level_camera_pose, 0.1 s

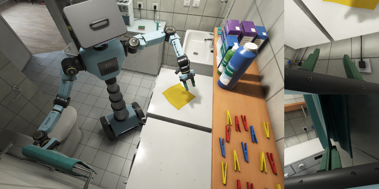R -542 922 205, 80 1 -60, -60 1 -80, 3. L 347 861 691, 35 77 -54, 84 -1 54, 60. Camera 1975, -2 81 59, 100 3 0
R365730301580501440440501420003 L587715423535577446584499554060

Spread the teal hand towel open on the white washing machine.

R366728302580500440440500420000
